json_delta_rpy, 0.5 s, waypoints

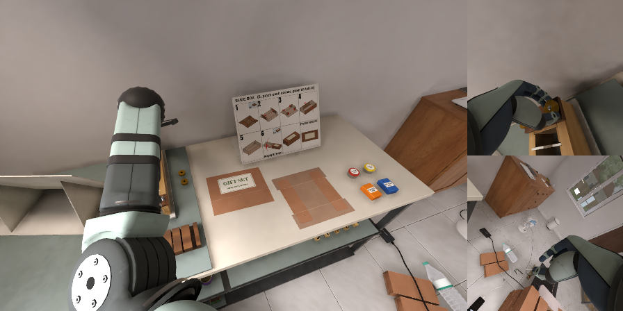R 688 -418 215, 9 -5 -99, 89 -44 10, 6, tips 13 26 105, 13 52 106, 5 37 62, -8 34 55. L 368 753 112, -2 0 -100, -12 -99 1, 21, tips 15 -23 104, 19 -57 105, 5 -55 104, -8 -34 49. Base. Head 42 45. Camera 114 56 683, 52 48 -71, 68 -74 0

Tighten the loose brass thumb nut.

{"right": {"position": {"x": 0.4, "y": 0.3, "z": -0.3}, "rotation": {"roll": -0.1, "pitch": 0.2, "yaw": 0.0}, "thumb": {"thumb_x": 0.7, "thumb_y": 0.1, "thumb_z": -0.6}, "index": {"index_x": 0.2, "index_y": 0.7, "index_z": -0.7}, "middle": {"middle_x": -0.4, "middle_y": 0.2, "middle_z": -0.6}, "ring": {"ring_x": 0.0, "ring_y": 0.0, "ring_z": -0.6}}, "left": {"position": {"x": 0.5, "y": 0.3, "z": 0.4}, "rotation": {"roll": 0.0, "pitch": -0.5, "yaw": -13.2}, "grip": 0.07, "thumb": {"thumb_x": 0.0, "thumb_y": -33.0, "thumb_z": -16.0}, "index": {"index_x": -1.8, "index_y": 18.4, "index_z": -6.2}, "middle": {"middle_x": -0.4, "middle_y": 13.0, "middle_z": -5.9}, "ring": {"ring_x": 0.0, "ring_y": -0.8, "ring_z": -1.3}}, "base": {"forward": 0.1, "left": 0.0, "turn_left": 0.0}, "head": {"pan": -0.1, "tilt": 0.0}}
